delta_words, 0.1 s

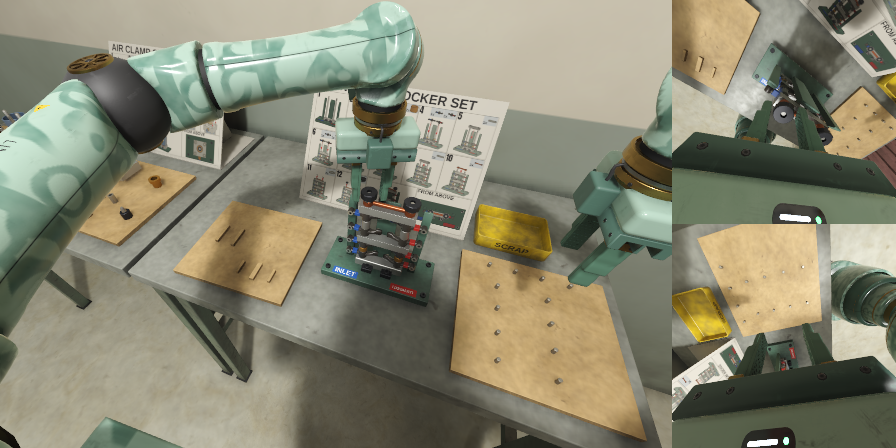R 306 297 224, 0 100 0, -35 0 -94, 50. L 56 314 371, 0 100 0, 100 0 5, 34. Base. Camera 522, 0 72 69, 100 0 0

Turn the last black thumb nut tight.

R right 0 L away 1 ccw 24
